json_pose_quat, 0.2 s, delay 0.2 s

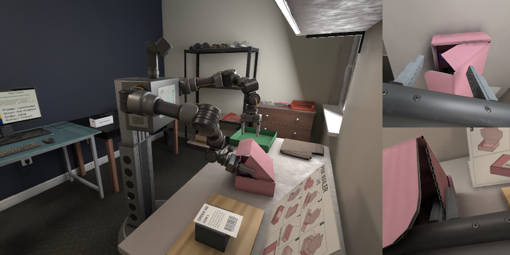R 640 -118 875, 96 -2 -28, -4 -100 -5, 2. L 607 139 980, 3 -16 -99, 96 -28 7, 78. Base. Camera 641 -1008 1374, -32 90 -31, 94 34 0
{"right": {"position": [0.640, -0.118, 0.875], "rotation": [0.007, -0.798, 0.028, -0.601], "gripper": 0.002}, "left": {"position": [0.607, 0.139, 0.980], "rotation": [0.072, 0.799, 0.597, -0.036], "gripper": 0.078}, "base": [0.000, 0.000, 0.000]}

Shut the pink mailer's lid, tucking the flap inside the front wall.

{"right": {"position": [0.640, -0.119, 0.875], "rotation": [0.009, -0.797, 0.029, -0.603], "gripper": 0.000}, "left": {"position": [0.609, 0.099, 0.978], "rotation": [0.068, 0.714, 0.681, -0.145], "gripper": 0.080}}
